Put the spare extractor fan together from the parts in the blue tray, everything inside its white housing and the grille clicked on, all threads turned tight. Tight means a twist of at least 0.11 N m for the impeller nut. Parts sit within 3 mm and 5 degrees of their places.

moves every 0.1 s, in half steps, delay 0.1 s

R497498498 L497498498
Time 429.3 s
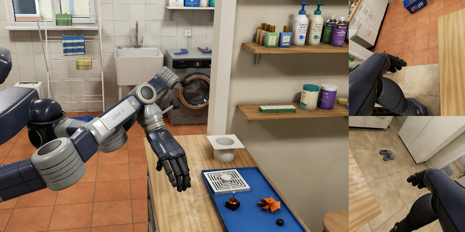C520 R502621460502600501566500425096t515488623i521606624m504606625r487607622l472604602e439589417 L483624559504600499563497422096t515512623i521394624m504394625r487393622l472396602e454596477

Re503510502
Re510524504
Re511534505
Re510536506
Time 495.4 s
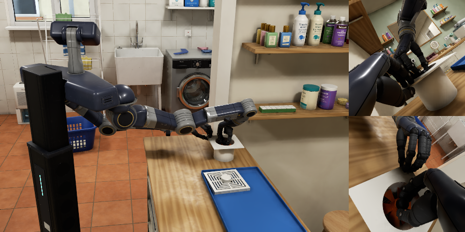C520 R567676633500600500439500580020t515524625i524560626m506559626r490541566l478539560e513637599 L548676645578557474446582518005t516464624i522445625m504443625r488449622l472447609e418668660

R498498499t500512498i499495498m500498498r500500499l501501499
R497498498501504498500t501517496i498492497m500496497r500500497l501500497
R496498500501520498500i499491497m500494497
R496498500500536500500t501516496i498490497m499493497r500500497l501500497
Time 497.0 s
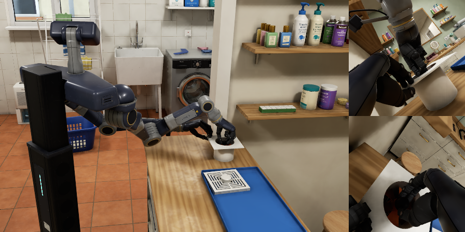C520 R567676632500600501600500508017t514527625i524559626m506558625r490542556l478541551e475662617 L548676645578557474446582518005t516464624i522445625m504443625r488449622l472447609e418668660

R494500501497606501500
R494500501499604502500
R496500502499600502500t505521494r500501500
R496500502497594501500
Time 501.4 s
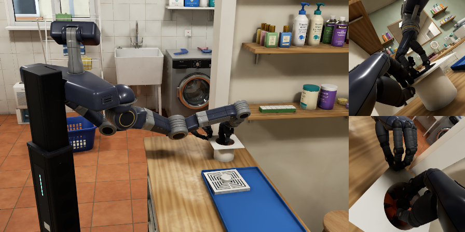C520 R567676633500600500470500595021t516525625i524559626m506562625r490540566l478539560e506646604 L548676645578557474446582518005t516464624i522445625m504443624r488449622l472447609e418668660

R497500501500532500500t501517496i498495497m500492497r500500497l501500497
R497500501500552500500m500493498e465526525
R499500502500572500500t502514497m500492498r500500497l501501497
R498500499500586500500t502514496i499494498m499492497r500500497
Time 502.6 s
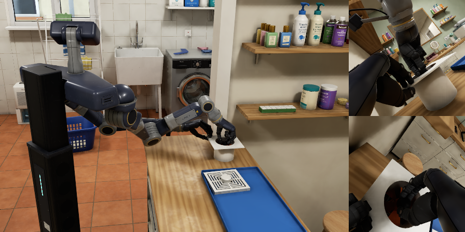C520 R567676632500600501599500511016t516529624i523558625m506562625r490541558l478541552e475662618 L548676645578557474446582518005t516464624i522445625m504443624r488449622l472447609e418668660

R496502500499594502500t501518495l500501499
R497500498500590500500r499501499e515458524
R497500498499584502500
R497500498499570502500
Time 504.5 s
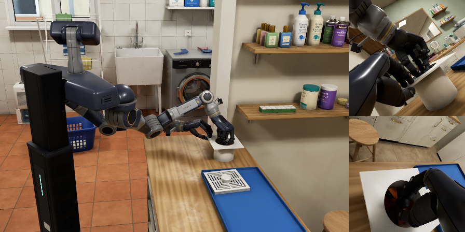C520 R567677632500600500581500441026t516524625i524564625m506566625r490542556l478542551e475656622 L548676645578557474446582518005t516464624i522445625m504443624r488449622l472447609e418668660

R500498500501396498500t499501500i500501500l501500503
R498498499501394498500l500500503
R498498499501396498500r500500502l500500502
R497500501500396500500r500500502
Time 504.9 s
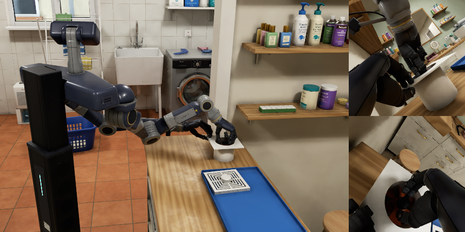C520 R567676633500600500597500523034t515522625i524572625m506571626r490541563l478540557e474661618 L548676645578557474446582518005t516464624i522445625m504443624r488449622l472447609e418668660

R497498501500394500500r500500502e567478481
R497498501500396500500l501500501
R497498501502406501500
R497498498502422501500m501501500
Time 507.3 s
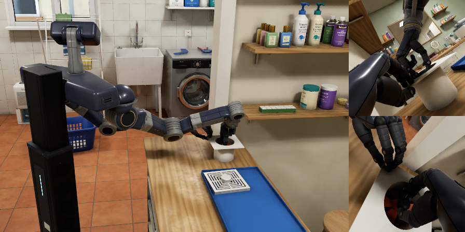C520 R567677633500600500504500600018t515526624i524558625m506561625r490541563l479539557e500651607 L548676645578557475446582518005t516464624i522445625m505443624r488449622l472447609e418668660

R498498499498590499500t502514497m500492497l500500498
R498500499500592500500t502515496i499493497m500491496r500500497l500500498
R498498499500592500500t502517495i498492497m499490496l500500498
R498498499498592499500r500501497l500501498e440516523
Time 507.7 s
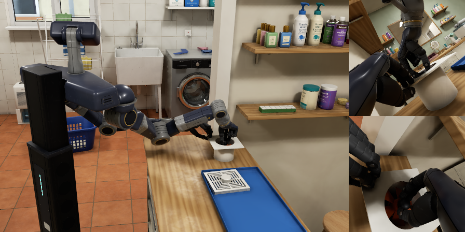C520 R567677633500600500560500580017t515527624i524558625m507561625r490541560l479540554e486659614 L548676645578557475446582518005t516464624i522445625m505443624r488449622l472447609e418668660

R498500499498592499500l500501498
R497500498499592502500r500501498l500501498
R496498500499592502500
R496500500497594501500
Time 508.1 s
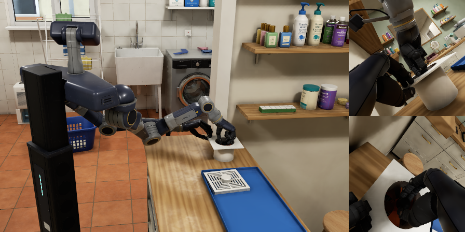C520 R567677632499600501599501512017t516528624i523558625m505561625r490542557l478541552e474661618 L548676645578557475446582518005t516464624i522445625m505443624r488449622l472447609e418668660

R497500501497592501500r500501499
R496500500497590501500
R496498500498584499500
R496498500500568500500
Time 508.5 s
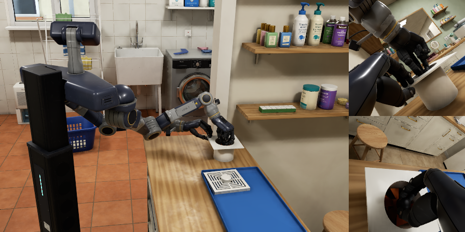C520 R567677632500600500584500446017t516528624i523558625m505561625r490542556l478541551e474656622 L548676645578557475446582518005t516464624i522445625m505443624r488449622l472447609e418668660

R497498501499550502500
R497498501499526502500t500513497i499494498m500491497r499501500l500501500
Rt500512497m500492497
Rt500511497i499495498
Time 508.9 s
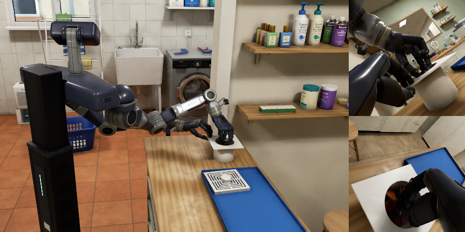C520 R567677632500600499563499423017t515527624i523558625m506561625r490543556l478542551e480650624 L548676645578557475446582518005t516464624i522445625m505443624r488449622l472447609e418668660

Rm500493497
Rt500508498i499496499m500494498
R496498500502502501500t500503500i500499500m500498500
R495498497t500499500i500501500m500501500
R497498498500490500500t500498500i500502500m500502500e491500504
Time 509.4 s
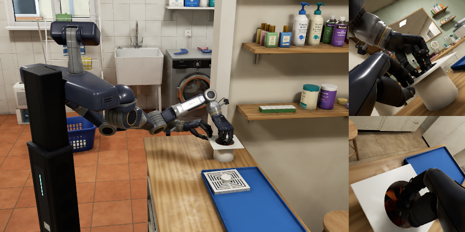C520 R567677632500600500563500422019t515526624i524559625m506561626r489543556l478542551e480650624 L548676645578557475446582518005t516464624i522445625m505443624r488449622l472447609e418668660

R497498501500474500500t500497500i500503500m500503500
R497498501500452500500t500496500i500504500m500504500
R498500499500430500500t500496500i500511500m500508500r500498503l501498503
R497500501500412500500t500499500i500511500r500499503l501497505
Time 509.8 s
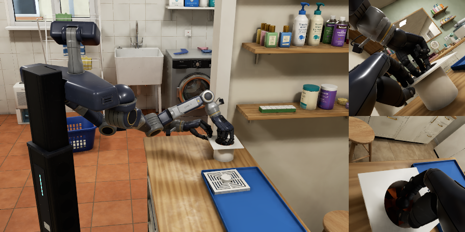C520 R567677632499600500582500443026t515523624i524563625m506565626r489543556l478542551e476653624 L548676645578557474446582518005t516464624i522445625m505443624r488449622l472447609e418668660

R498498499500400500500i500508500r500498507l500499503
R498496499500396500500i500501500r500500504l501498503 Lt501484494i499505498
R498498499502394501500m501500500r500500504l501499503
R497498501503394499500r500500502
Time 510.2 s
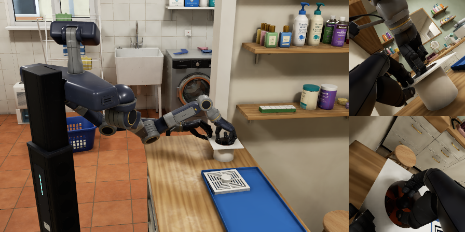C520 R567677632499600499599501515034t515522624i524572625m506571626r490541562l478539556e473660620 L548676645578557475446582518005t516464624i521445625m505443624r488449622l472447609e418668660

R498498499503394499500r500500502
R498500499500394500500r500500502l500500502e570476480
R497498501500396500500
R497498501502406501500r500499501
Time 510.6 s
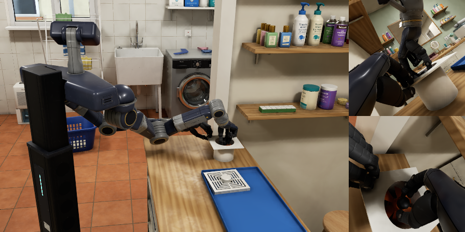C520 R567677632500600499557501582033t515522624i524571625m507570626r490541565l479539559e484659615 L548676645578557475446582518005t516464624i521445625m505443624r488449622l472447609e418668660

R498498499502422501500
R496498500501454503500m500501500
R496498500
Rm499501500
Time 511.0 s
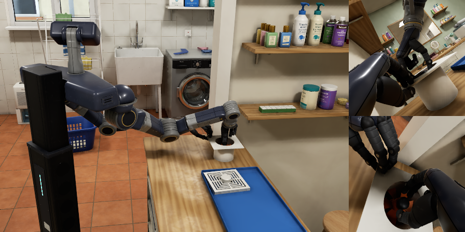C520 R567677633500600500514500599033t515522624i524571625m507570625r490540566l478539559e497653610 L548676645578557475446582518005t516464624i521445625m505443624r488449622l472447609e418668660

Rm499501500
R498498499501496498500t500504500i500496500m500496500
R497498501501472498500t500505500i500495500m500495500
R497498501500450500500i500495500
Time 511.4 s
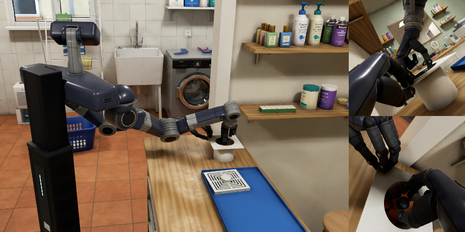C520 R567677633500600500509500600030t515524624i524569625m506569625r490540566l478539559e497653610 L548676645578557475446582518005t516464624i521445625m505443624r488449622l472447609e418668660

R498498499500450500500t499501500i500495500m500495500
R497498498500460500500t499499500i500495500m500495500
R496498500500474500500i500495500m500495500
R497498501500484500500i500495500m500495500
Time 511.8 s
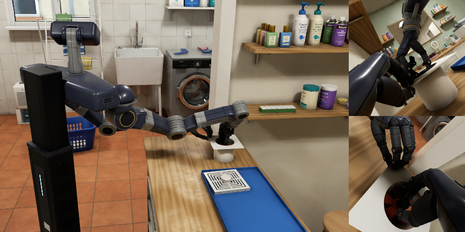C520 R567677632500600500475500597023t515525625i524563625m506562626r490540566l478539559e504648605 L548676645578557475446582518005t516464624i521445625m505443624r488449622l472447609e418668660

R497498501500490500500i500495500m500499500
Ri500494500
Rt500507499i499498499m500497499
R498498499500502500500t501514497i499496498m500494498r500500498l500501498
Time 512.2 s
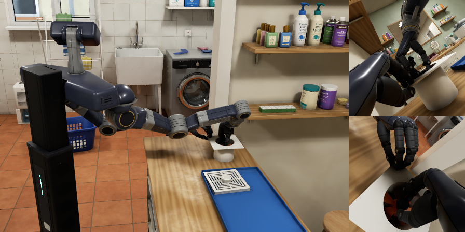C520 R567677633500600500469500595021t515524625i524559626m506561626r490540566l478539559e506646604 L548676645578557475446582518005t516464624i521445625m505443624r488449622l472447609e418668660

R498500499500514500500r500500497l501500497e489504510
R498500499501532498500t501514497i499494498l501501497
R497500501500552500500i499493498m500493497r500500497l501501497
R497500501500570500500t502514497r500500497
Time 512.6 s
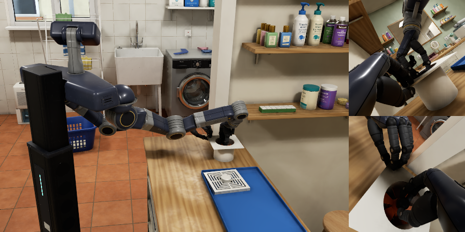C520 R567677633500600500480500598019t515526624i524560626m506560626r490540563l479539557e504648606 L548676645578557475446582518005t516464624i521445625m505443624r488449622l472447609e418668660

R497500501500584500500t502516496i498492497m499492496l500500498e436538533
R498500499500590500500t503518495i498492497m499491496r500501497l500500498
R498500499500592500500t503519495i498491497l500501498
R498500499498592499500r500501497l500501498
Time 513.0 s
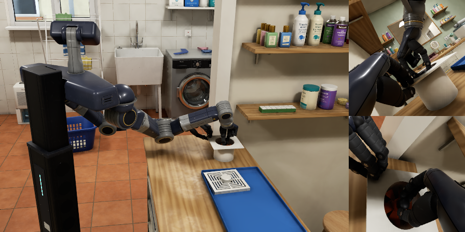C520 R567677632500600501549500587018t514527624i524559625m506559625r490541560l479540554e490656613 L548676645578557474446582518005t516464624i521445625m505443624r488449622l472447609e418668660

R498500499498592499500l500501498e436518526
R497500498500592500500i498490496r500501498
R496500500499592502500
R497500501497592501500
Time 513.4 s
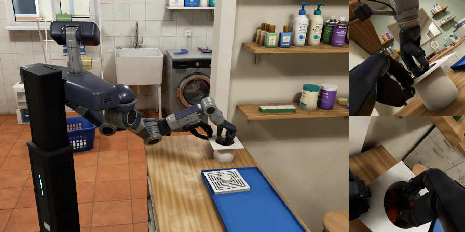C520 R567677632500600501594500534018t515527624i524559625m506560625r490542557l478541552e476661618 L548676645578557474446582518005t516464624i521445625m505443624r488449622l472447609e418668660

R497500501497592501500r500501499l500501499
R496500500498590499500
R496500500498588499500
R497500501499582502500
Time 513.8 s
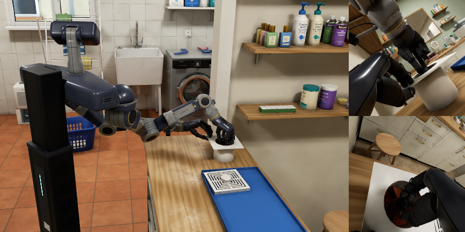C520 R567677632501600501594500466018t515527624i524559625m506560625r490543556l478542551e472659621 L548676645578557475446582518005t516464624i521445625m505443624r488449622l472447609e418668660

R497500501499566502500
R496500500497550501500
R497500498498528499500
R497500501500508500500
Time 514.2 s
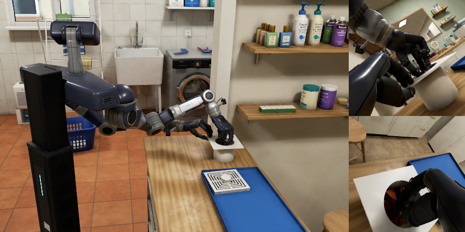C520 R567677632501600500569499427018t515527624i524559625m506560625r490543556l478542551e478651624 L548676645578557475446582518005t516464624i521445625m505443624r488449622l472447609e418668660

hold
hold
R498498499t502514496i499493497m500493497
Rt501505499i500498499m500498499
R497498501500490500500t500499500i500501500m500501500
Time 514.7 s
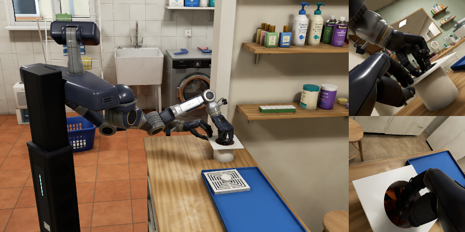C520 R567677632500600500568500427018t515527624i524560625m506560625r490543556l478542551e478651624 L548676645578557475446582518005t516464624i521445625m505443624r488449622l472447609e418668660

R497498501500476500500t500498500i500502500m500502500e485508502
R498498499500456500500t500497500i499503500m500503500
R497498501500438500500t500496500i500503500m500504500
R497498501500420500500t500495500i500509500m500509500r500500503l501498503
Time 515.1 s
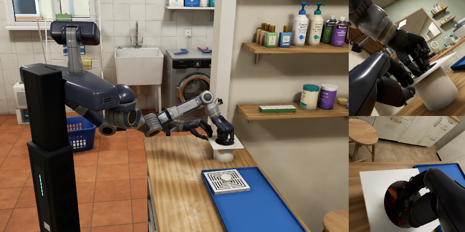C520 R567677632500600500584500446024t515524624i524563625m506563626r490543556l478542551e475653624 L548676645578557475446582518005t516464624i521445625m505443624r488449622l472447609e418668660

R497498501500408500500t500498500i500508500m500509500r500499504l501497504
R498498499501406498500t500501500i500506500r500498507l500499504
R498498499501406498500i500501500m500502500r500499504l500499503
R498498499500404500500t500501500r500501504 Lt502484494i500504499m500510495
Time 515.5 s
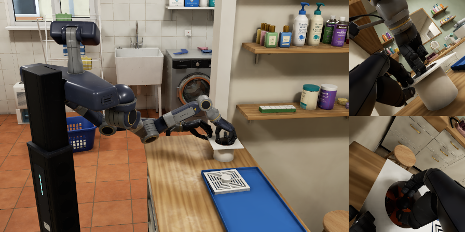C520 R567677632500600500600500503035t515522624i524571625m506572626r490541560l478540554e472660620 L548676645578557475446582518005t516464624i521445625m505443624r488449622l472447609e418668660

R498500499500404500500m500499500r500500502l500500502e550490485
R498500499500404500500r500500502l500500502
R497498501500406500500
R497498501502414501500r500499501l500500502
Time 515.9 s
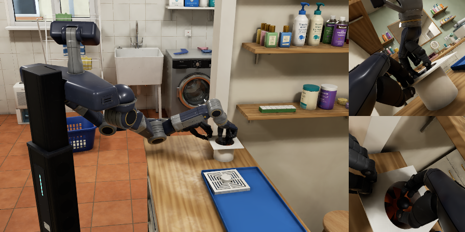C520 R567677632501600499565500576033t515523624i524571625m506570625r490541564l478540557e482659616 L548676645578557474446582518005t516464624i522444625m505443624r488449622l472447609e418668660

R497498501502428501500r500499501
R498498499500458500500r500499501l501500501
Rl501500501
Rm500502500
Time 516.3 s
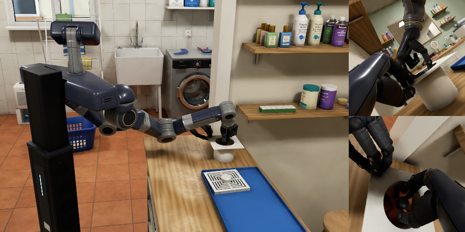C520 R567677632501600500528500596033t515523624i524571625m506570625r490540565l478540559e493655612 L548676645578557474446582518005t516464624i522445625m505443624r488449622l472447609e418668660

Rl500499501
R496498500500496500500t500504500i500496500m500496500e502492504
R496500500502472501500t500505500i500495500e522482495
R496500502501450503500t500505500i500495500m500495500
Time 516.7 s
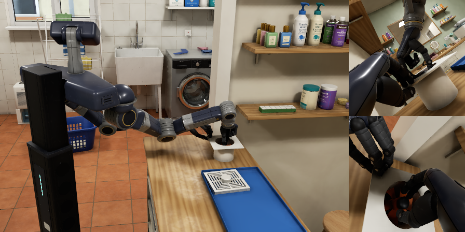C520 R567677632501600500527500596032t515523624i524570625m506570625r490540566l479539560e493654612 L548676645578557474446582518005t516464624i522444625m505443624r488449622l472447609e418668660

R498498499499450502500t500502500i500495500m500495500
R498496499500460500500t499500500i500495500m500495500
R497498501501474498500i500495500m500495500
R496498500501484498500i500494500m500495500
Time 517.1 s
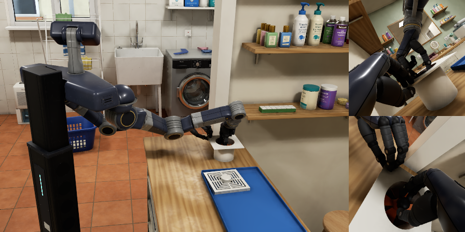C520 R567677632499600500489500599022t515526625i524562625m506563626r490540566l478539560e501649608 L548676645578557474446582518005t516464624i522444625m505443624r488449622l472447609e418668660

R496498500500490500500i500494500m500500499
Ri499494500m500501500
Rt501510498i499497499m500496499l501500499
R498498499500502500500t501515497i498496498m500492498r500500497l501500497
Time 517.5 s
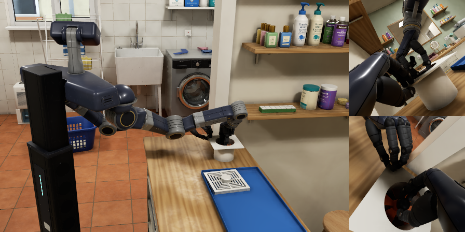C520 R566677633500600500483500599021t515525625i524558626m506562625r490540566l478539560e503648607 L548676645578557474446582518005t516464624i522444625m505443624r488449622l472447609e418668660

R498500499500508500500t501511498i499498498m500494498
R497500501500516500500t501512497i499496498m500494497r500500497
R497500501500534500500t501513497i499494498m500493497r500500497l501500497
R497500501500556500500t501514496m500492497
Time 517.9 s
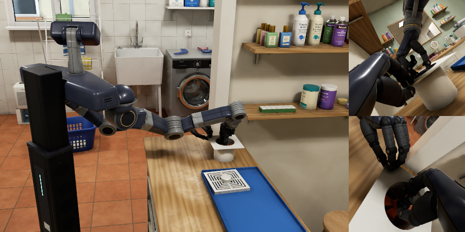C520 R567677633499600500493500600018t515527625i524559625m506561625r490540563l479539557e502649607 L548676645578557474446582518005t516464624i522444625m505443624r488449622l472447609e418668660

R497500501498576499500r500500497e442532532
R498500499498590499500t501515496i498493498r500500497l500500498
R498500499500598500500t502517495i498492497m499490496l500500498
R498500499500600500500t502519494i498491496m499489495r499501498l500501498e428526527
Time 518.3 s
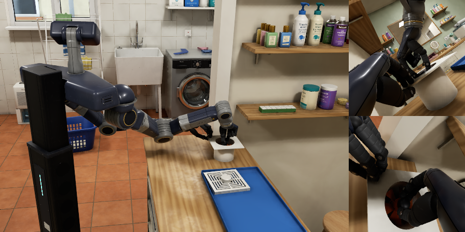C520 R567677633500600500552500586018t515528624i524559626m507561626r491540559l479539554e489656614 L548676645578557474446582518005t516464624i522444625m505443624r488449622l472447609e418668660

R498500496497598501500r499501498
R497500498497598501500t502518495l500501499
R497500498498598499500i498491497r500501499l500501499
R497500498498596499500
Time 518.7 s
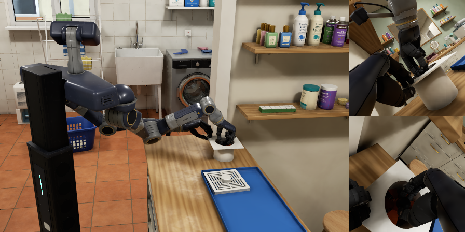C520 R567677632499600501596500526017t515528624i524559625m506561625r490540557l479540552e475660619 L548676645578557474446582518005t516464624i522444625m505443624r488449622l472447609e418668660

R498500499497586501500
R497500501497570501500m500490496r500502499l500501499
R497498498500548500500e503478514
R497498498500530500500t503517495i499493497
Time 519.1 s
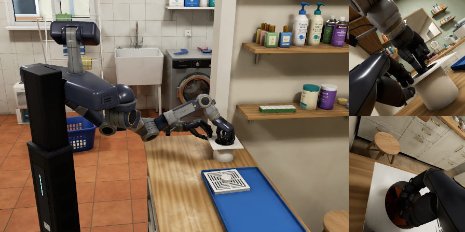C520 R567677632500600500595500468017t513528624i524558625m506561625r490542556l478541551e472658622 L548676645578557474446582518005t516464624i522444625m505443624r488449622l472447609e418668660

R496500500500516500500t504518494i498492497
Rt505519494m499489495
R498500499499500502500t506519495
Rm499488495
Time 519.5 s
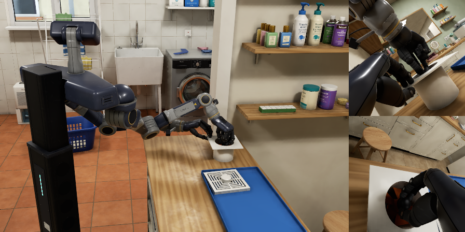C520 R567677632500600500591500458017t512528624i524558625m506562625r490543556l478542551e472656623 L548676645578557474446582518005t516464624i522444625m505443624r488449622l472447609e418668660

hold
R497498498500502500500
R497498498500514500500
R498498499500524500500
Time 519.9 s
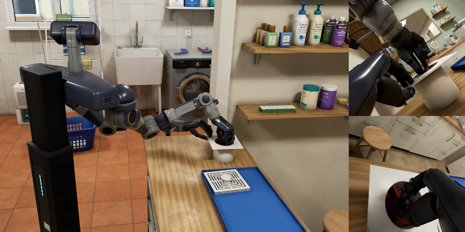C520 R567677632500600500590500457017t513528624i524558625m506562625r490543556l478542551e473656623 L548676645578557474446582518005t516464624i522444625m505443624r488449622l472447609e418668660

R498500499500526500500t507519494 Li499505498m500509496
R497498498500522500500
R497498498500514500500
Rt503517495i499494498m499489496
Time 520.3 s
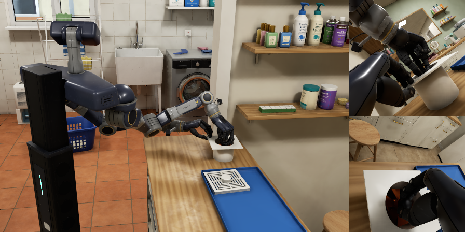C520 R567677632500600500582500442014t517530624i523556624m506561625r490543556l478542551e475653624 L548676645578557474446582518005t516464624i521445625m505443624r488449622l472447609e418668660

hold
Rt501516495m500488495
R496500500500502500500
R497500498500512500500
R497500498502524501500
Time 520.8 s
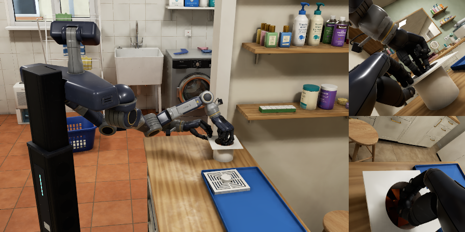C520 R567677632500600500581500441014t517530624i523556624m506562625r490543556l478542551e475653624 L548676645578557474446582518005t516464624i521445625m505443624r488449622l472447609e418668660

R498500499502526501500t500516495i499495498m499489496
R498500499500522500500
R496500500500514500500
Ri499497499
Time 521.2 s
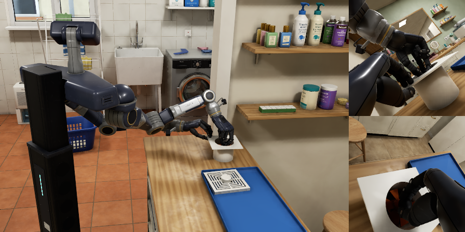C520 R567677632500600500571500429014t515529624i523555624m507562625r490543556l478542551e478650624 L548676645578557474446582518005t516464624i521445625m505443624r488449622l472447609e418668660

Rt504516495m499486494
hold
Rt503512497i500498499m499489496
R495498497t501504499i500499500m499496499
R492498495500502500500t500499500i500501500m500501500
Rt500498500i500502500m500502500
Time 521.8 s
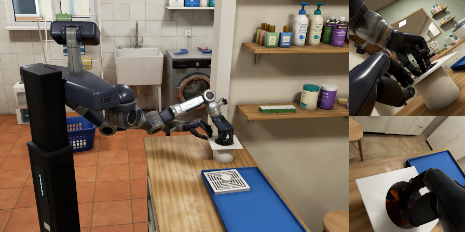C520 R567677632500600500568500426015t514529624i524556624m507562626r490543556l478542551e478650625 L548676645578557474446582518005t516464624i521445625m505443624r488449622l472447609e418668660

R496500500500498500500t500497500i500504500m500503500
R498498499502488501500t500496500i500504500m500504500
R498498499500480500500t500494500i500512500m500507499r500500503l500499504
R498498499500470500500t501495500i500514500r500499504l500499503
